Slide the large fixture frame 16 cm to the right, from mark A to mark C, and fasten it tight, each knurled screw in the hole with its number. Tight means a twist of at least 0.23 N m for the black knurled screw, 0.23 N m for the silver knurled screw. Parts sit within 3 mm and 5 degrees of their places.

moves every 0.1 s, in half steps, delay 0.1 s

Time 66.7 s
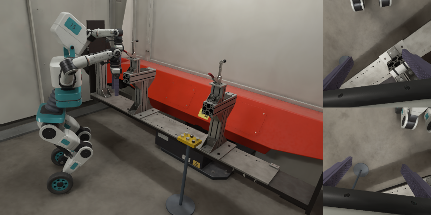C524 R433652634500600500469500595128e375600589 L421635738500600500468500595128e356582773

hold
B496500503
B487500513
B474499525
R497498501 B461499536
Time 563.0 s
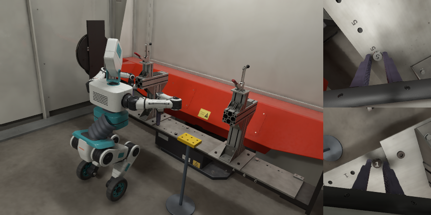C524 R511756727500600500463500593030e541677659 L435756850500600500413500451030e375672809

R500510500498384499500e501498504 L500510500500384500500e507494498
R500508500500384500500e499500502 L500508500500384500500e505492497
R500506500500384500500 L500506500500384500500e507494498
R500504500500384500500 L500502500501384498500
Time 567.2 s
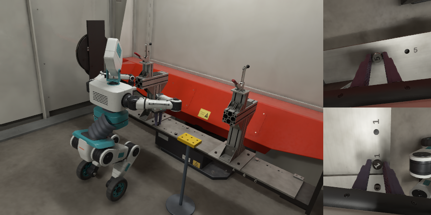C524 R511759728500600500421500439030e541679659 L435759851500600500573500431029e373680810

R500492500500428500500 L500492500500430500500
R501488498500400500500e499490497 L500488500500400500500
R500488500500392500500e499486502 L500488500500392500500e501484498
R500490500500390500500 L500492500500392500500
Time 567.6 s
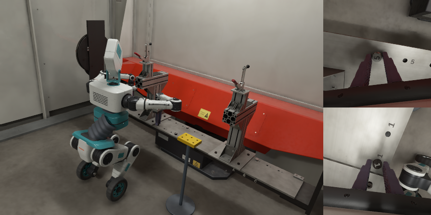C524 R511758727500600500457500410030e541678659 L435757851500600500596500471029e373679810

R500496500500390500500 L502494501500390500500
R500502500500392500500 L500502500500390500500
R500500500501392498500e499496502 L500500500500390500500e502494501
R500500500501390498500 L500500500500390500500
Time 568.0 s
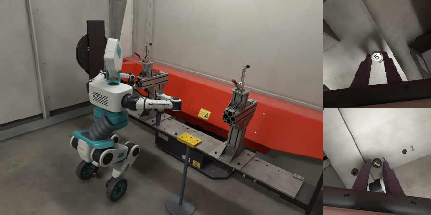C524 R511756727500600500539500408030e541678659 L435756851500600500585500552029e373677810

R499500502500390500500 L500500500500392500500
R500500500499390502500 L500502500500392500500e501492498
R500500500500390500500e500494500 L500498500500390500500
R500500500500392500500 L501498498500390500500
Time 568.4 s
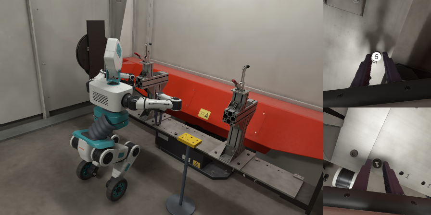C524 R511756728500600500595500468030e541678659 L435757851500600500518500598029e373676809

R500500500500392500500 L500500500500390500500
R500502500500390500500 L500502500500392500500
R500500500500390500500 L500498500500392500500
R500498500500390500500 L500500500500390500500e503490497
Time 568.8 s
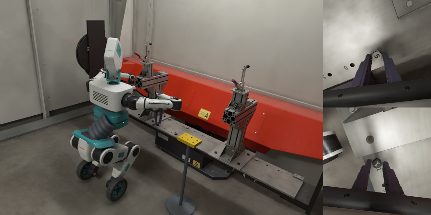C524 R511756728500600500587500550030e541678659 L435756850500600500438500579029e374675809

R500498500500392500500e498492499 L500500500500390500500
R500500500500392500500 L500500500500392500500e503496499
R500502500500390500500 L498504499498390499500
R500508500498390499500 L500506500501390498500e502492501
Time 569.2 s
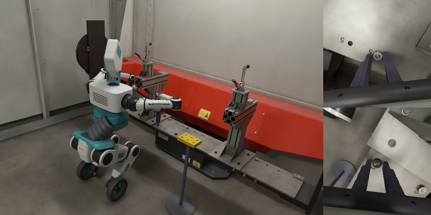C524 R511756728500600501521499598030e541676659 L435756850499600500400499506029e374673809

R500512500498392499500 L500512500500392500500
R500508500500390500500 L502508501500392500500
R500508500500390500500 L500510500500390500500e507494498
R500506500500392500500 L500506500501390498500e503488499
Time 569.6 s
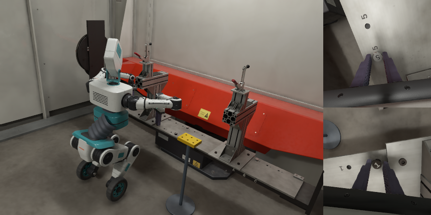C524 R511758728500600500440500580030e541677660 L435758851500600500429500429029e375673809

R500504500500392500500 L500502500501390498500
R500502500500416500484 L498500499500416500484
R500500500500460500500 L500500500500462500500
hold
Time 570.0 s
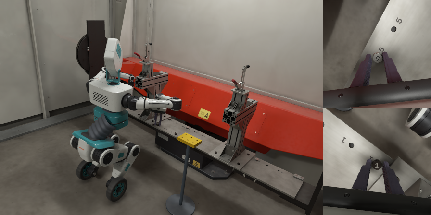C524 R511759727500600500401500517030e541678660 L435759851500600500498500400029e376671809

L500500500500500500500
hold
R500500500
R500500500500526500500 L499500502500526500500
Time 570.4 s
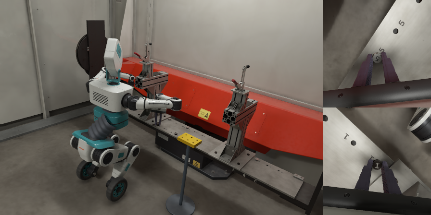C524 R511759727500600500401500512024e541678660 L435759850500600500502500400023e376671809

R500500500500574500500 L499500502500574500500e500502500
R500500500500606500500 L499500502500606500500
R500500500500614500500 L499500502500616500500
R500500500500614500500e500498500 L499500502500616500500e497510501
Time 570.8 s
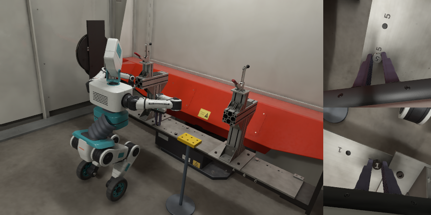C524 R511759727500600500418500557024e541678660 L435759850500600500456500410023e375672809

R500500500500614500500 L501500504500616500500
R500500500500616500500 L501500504502618501500e500502500
R500500500500616500500 L501500504502618501500
R500500500500614500500 L501500504502616501500
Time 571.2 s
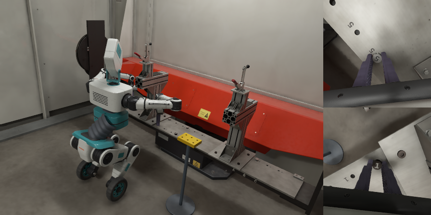C524 R511759727500600500493500600024e541679660 L435759850500600499403500478023e375674809

R500500500500616500500e499498502 L503500505500616500500
R500500500500616500500 L503500505501616498500
R500500500500614500500 L503500505503618499500e498500499
R500500500500614500500e500500500 L503500503503618499500
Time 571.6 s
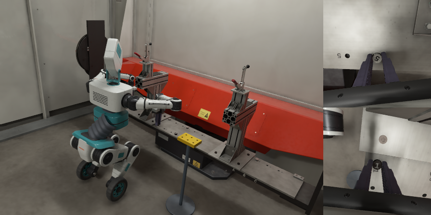C524 R511759727500600500573500569024e541679660 L434759850499600499421500561023e374676809

R500500500500616500500 L503500503501616498500
R500500500500616500500 L503500503501616498500
R499500502500616500500 L503500503501618498500
R500500500500616500500e500498500 L504500501501618498500e497508501
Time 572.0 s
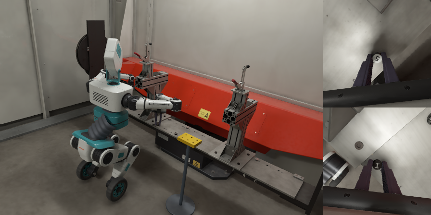C524 R511759727500600500599500487024e541679660 L434759850499600500498500600023e374677809

R500500500500614500500 L504500501501616498500
R500500500500614500500 L504500501501616498500e499504502
R500500500500616500500 L504500501500618500500
R502500501500616500500 L504500501500618500500
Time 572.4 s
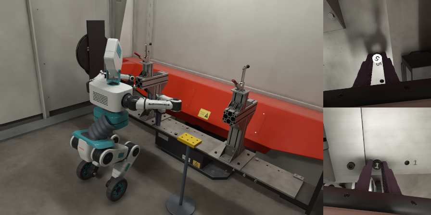C524 R511759727500600500552500415024e541679660 L434759850500600500576500565023e373678810

R502500501500616500500 L502500501500618500500e502504501
R500500500500602500500 L502500501501604498500
R497500501500576500500e499496502 L503500499501578498500
R499500502500556500500 L503500499500556500500e502500501
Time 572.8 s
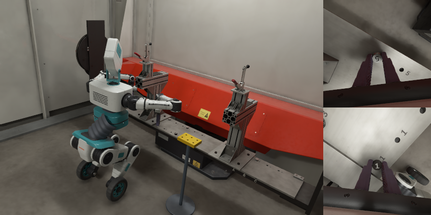C524 R511759727500600500472500404024e541681659 L435759851500600500599500486024e373679810

R500500500500546500500e499498502 L502500501500546500500
R502500501500540500500 L502500501500542500500e503496499
R500500500500536500500 L501500498500538500500
R500500500500534500500 L501500498500536500500
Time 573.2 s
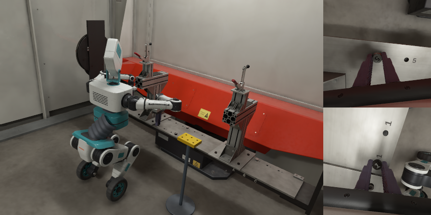C524 R511759727500600500439500421023e541680659 L435759851500600500587500451024e373679810

R500500500500534500500 L500500500500534500500
R502500501500526500500 L500500500500524500500
R500500500500514500500
L500500500500502500500
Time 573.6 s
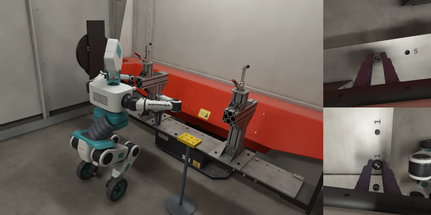C524 R511759727500600500423500436024e541681659 L435759851500600500574500432023e373680810

hold
hold
R500500500500502500510 L500500500500500500510
R500500500500500500506 L500500500500500500507
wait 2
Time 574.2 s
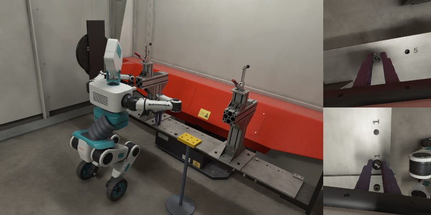C524 R511759727500600500422500438024e541681659 L435759851500600500573500431027e373680810

hold
hold
R500496500 L500496500
R500488500 L500488500
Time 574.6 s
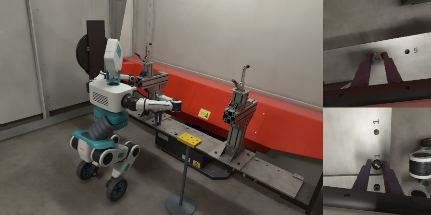C524 R511759727500600500422500438030e541681659 L435759850500600500573500431030e373680810

R500476500 L500474500
R500462500 L500462500
R500450492500500500510 L496456492497506501510
R499444477 L491456476497514501500
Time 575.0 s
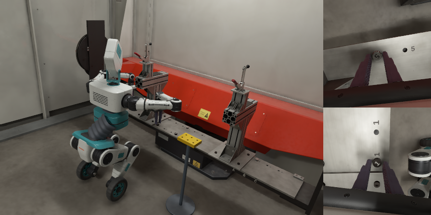C524 R511754727500600500422500438030e541679659 L435754850500600500573500431030e372677810

R498436453501498503500 L484458451499522504500e465472499
R497426430501498504500 L476456428499528504500e453466498
R497420415499496502500 L469454411497528503500e443468495
R497420415496492499500 L465456403497528503500
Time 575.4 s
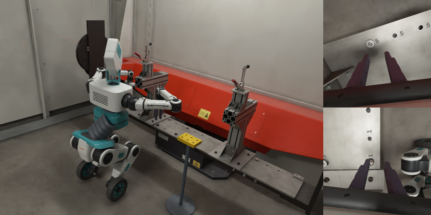C524 R511739718498600501422500437040e539675647 L432744840498600500561501421040e365671809

R497430428496490499500 L463454403497526503500
R496450444496492499500 L465452403497524501500
R497472463499494497500 L465448403498524499500
R498490485 L465448403496522499500e460476486
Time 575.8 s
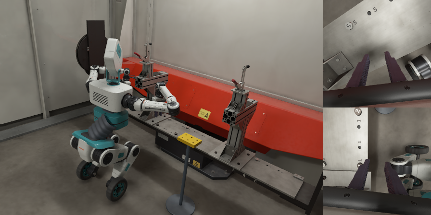C524 R510724702499600501426500433040e535674632 L424734819497600500544501410040e352667807

L467448404496522499500
R500500500497500501500 L469448403498522499500
L472450408498522499500
L475454413499522497500
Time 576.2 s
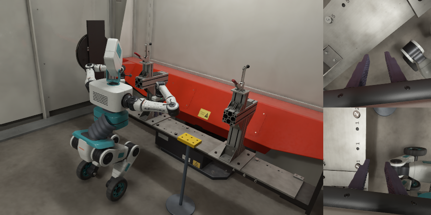C524 R510723700500600500427500432040e534674631 L417722797499600500527501404040e343662804

L479464426498522499500e490478491
L486474445498520499500
L494484467497514501500
L498494487497506501500
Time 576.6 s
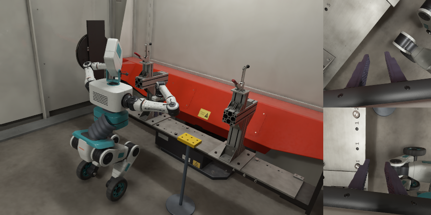C524 R510723700500600500427500432040e534674631 L412714781500600501511501401040e341658802

L501498496
hold
L500500500
hold
hold
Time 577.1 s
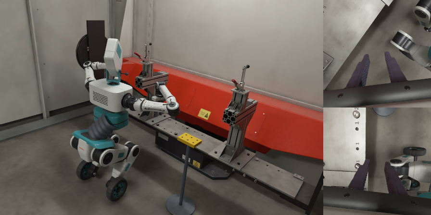C524 R510723700500600500427500432040e534674631 L412713780500600500509500400040e341658802

R501500503
hold
hold
hold
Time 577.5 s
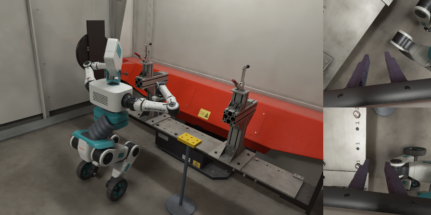C524 R510723700500600500427500432040e535674631 L412713780500600500509500400040e341658802

hold
hold
hold
hold
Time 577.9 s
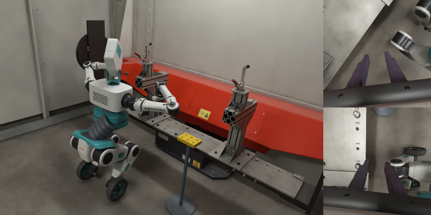C524 R510723700500600500427500432040e535674631 L412713780500600500509500400040e341658802

hold
hold
hold
hold
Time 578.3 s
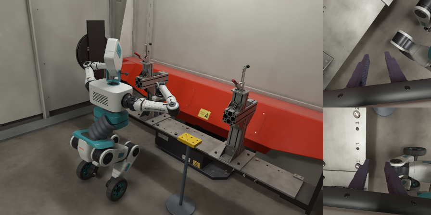C524 R510723700500600500427500432040e535674631 L412713780500600500509500400040e341658802

done
